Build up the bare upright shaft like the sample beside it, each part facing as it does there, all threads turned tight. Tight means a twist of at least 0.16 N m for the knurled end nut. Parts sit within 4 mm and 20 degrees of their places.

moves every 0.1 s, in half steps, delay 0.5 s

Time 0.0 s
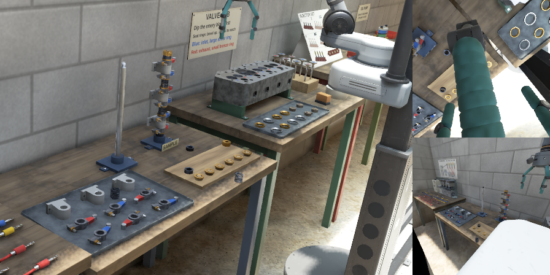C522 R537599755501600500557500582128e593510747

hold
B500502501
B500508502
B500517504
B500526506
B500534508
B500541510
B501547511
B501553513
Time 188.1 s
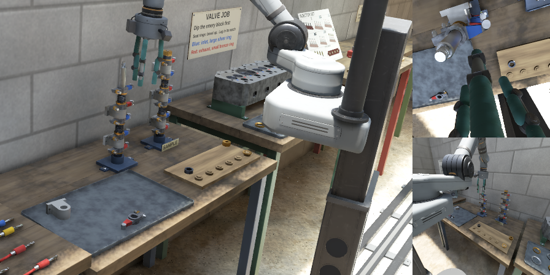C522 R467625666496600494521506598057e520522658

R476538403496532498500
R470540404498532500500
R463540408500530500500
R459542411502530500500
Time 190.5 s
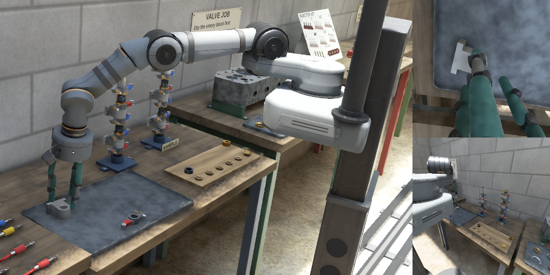C522 R428684580492599509596506526057e481580593

R500530500
R500526500
R500516500
hold
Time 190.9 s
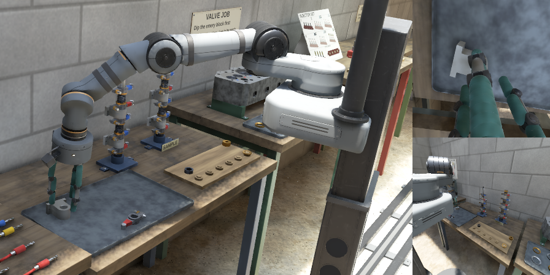C522 R428688581492599509596506526057e481585592

hold
R500500500500500500482
hold
hold
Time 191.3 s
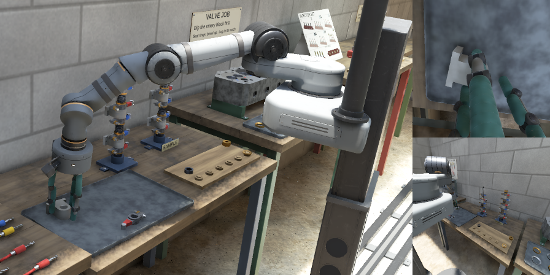C522 R428694581492599509596506526056e481590592

hold
hold
hold
R500496500
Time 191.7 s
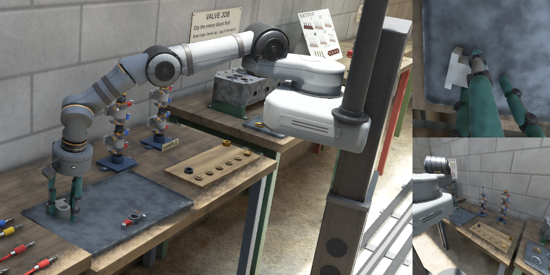C522 R428695581492599509596506526055e482590592

R500472500
R500446504
R504428519
R512422535
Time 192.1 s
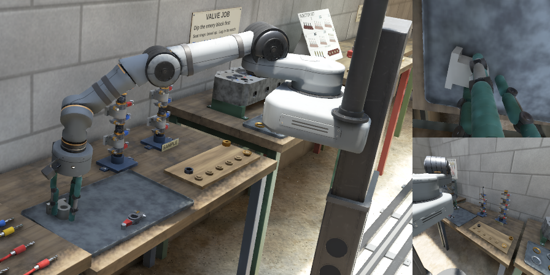C522 R428695581492599509596506526043e482590592

R517420552500498500500
R521422565500496498500
R523422573500496498500
R522422575500496498500
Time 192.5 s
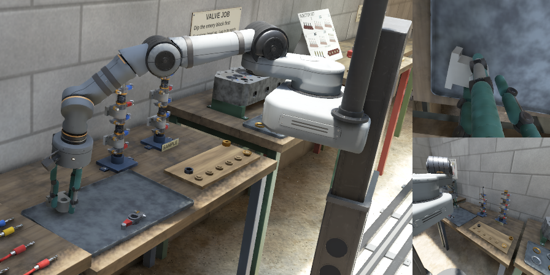C522 R428685583491599509596506527043e481579594

R522420575500496498500e528432563
R522420575500496498500e532432562
R522420575500496498500
R523422573500494498500
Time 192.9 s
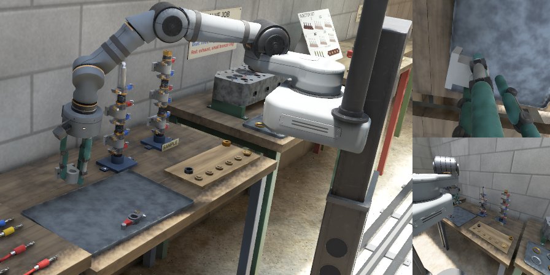C522 R432670594490599508596507528043e483564602

R522422575
R522420575502496498500
R520420574502496498500
R520420574500496498500
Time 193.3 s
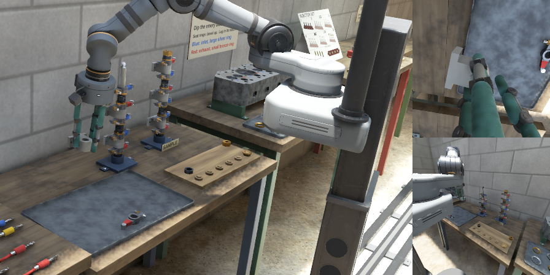C522 R437651612490599507595507532043e491544619

R522422575500496500500
R522422575502496500500
R522420575502496498500
R520420574500496498500
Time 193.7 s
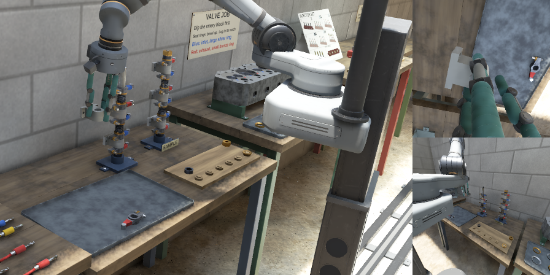C522 R442636626490599507593507535043e498534628

R518422574500494500500
R518424576
R516432582502496498500
R511444586502496498500
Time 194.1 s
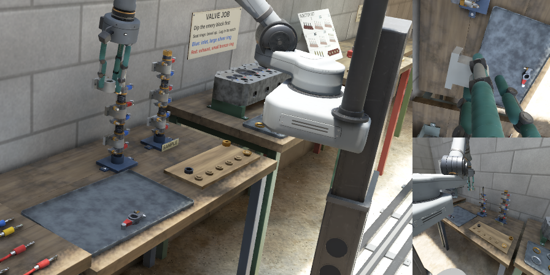C522 R447616644490599507592507538043e509521640

R504466577
R498482562502498500500
R496494534
R499498508
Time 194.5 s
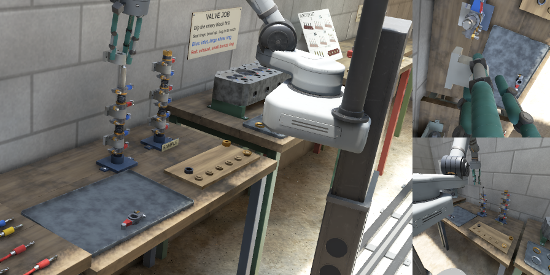C522 R451600661490599506591506542043e516516648

R500498498
hold
R500502500
R500522500
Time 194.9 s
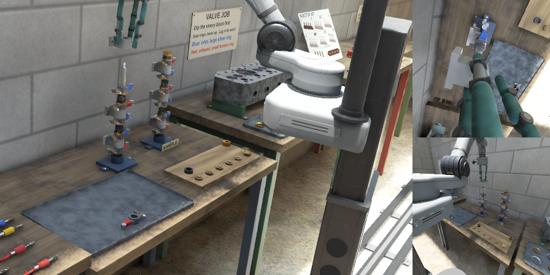C522 R451595674490599507590506543043e516518654

R500542498500502502500
R500550498
R500548498
R500542498
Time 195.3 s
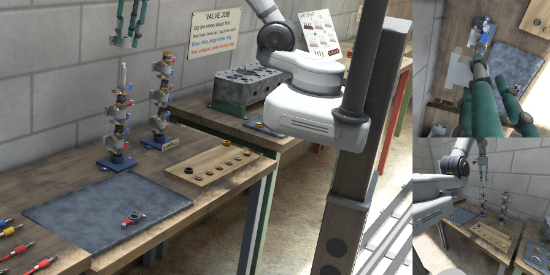C522 R451595674490599507590506543043e516518654

R500534500
R500524500
R500520500e499512508
R500524500
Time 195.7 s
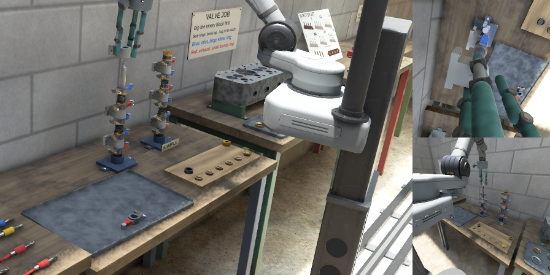C522 R451604673490599507590506542043e516519655

R502536498
R500552498
R500560498
R500550498
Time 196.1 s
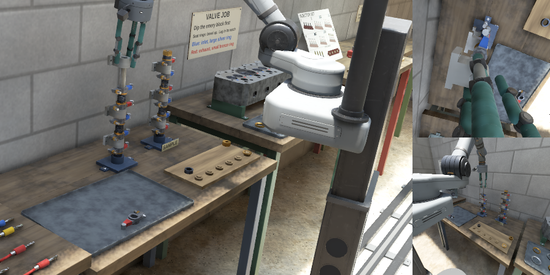C522 R451612673490599508590506542043e514521656

R500530498
R502512498
hold
hold
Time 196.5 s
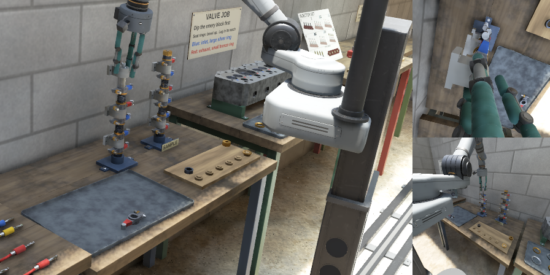C522 R451620673490599507590506543043e513524657

hold
R500500498498500500513
hold
R500498498500500500500
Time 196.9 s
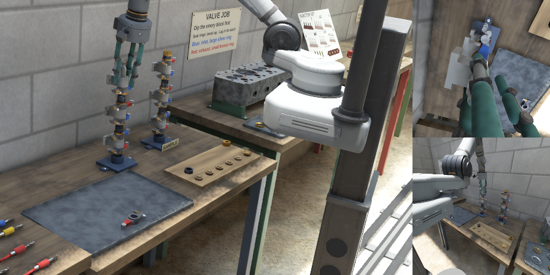C522 R451626673489599507590507543043e511526657

R500498500
hold
hold
hold
hold
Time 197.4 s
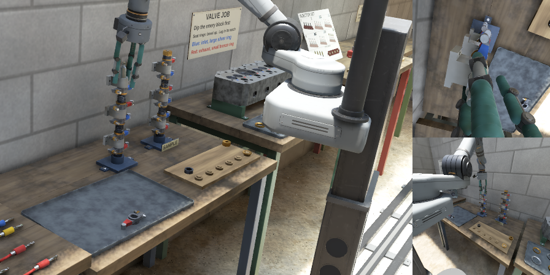C522 R452627673489599507590507542051e511527658

R504478496
R513456491
R537456474
R557470456500498500500
R552492445500492498500
R537514437500486496500
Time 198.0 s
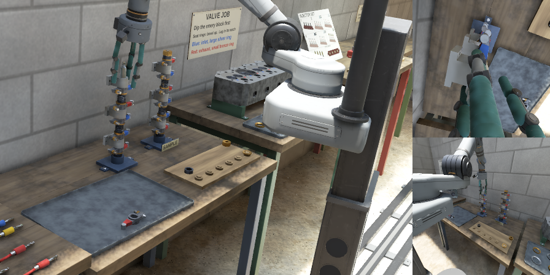C522 R452626673489599507590507542056e511526658

R520536428501480494500
R512548419499474494500
R511554413499472494500
R513554411501470494500
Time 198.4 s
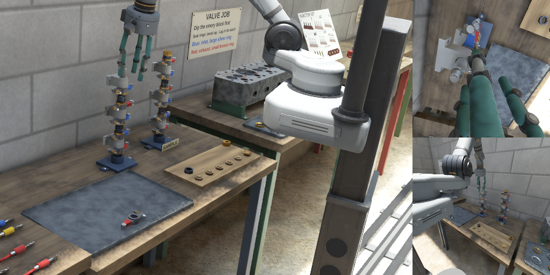C522 R460618666489599507590507544056e521517653

R511554411500470496500
R511554411498470496500
R513554411498472496500
R513554411498472496500
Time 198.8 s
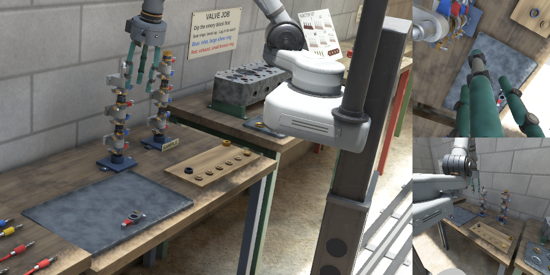C522 R464625652491599506583504556056e520517647

R511554411498472496500
R511554411498472496500
R511554411498472498500
R511554411498474498500e484544440
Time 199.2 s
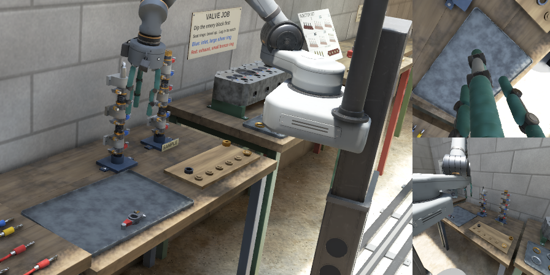C522 R467637633493600505568501573056e514522637

R513552411498474498500
R513554415496474498500
R510558419496474498500
R509566429498476498500
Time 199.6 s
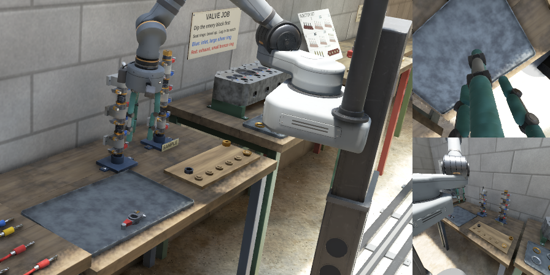C522 R470650611496600503549499587056e506530620

R507578448498480498500
R503588470498482498500
R501578490498486500500
R500558498498490500500
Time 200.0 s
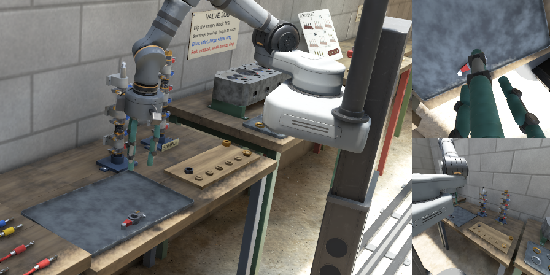C522 R473661594498600502533499595056e503538610

R500530500
R500508500498498502500
hold
hold
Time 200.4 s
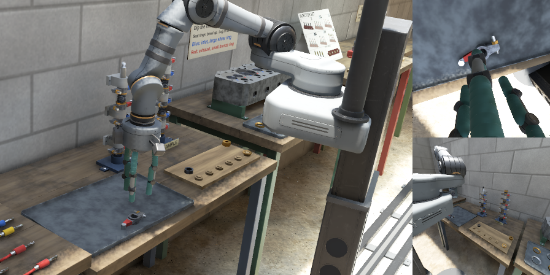C522 R474680582500600501515499599056e497556597

R498522502
R496544502
R496550502
R498540502
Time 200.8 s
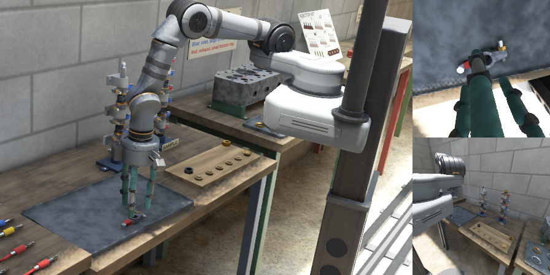C522 R474686582500600500512500599056e496559597

R500522502
hold
hold
hold
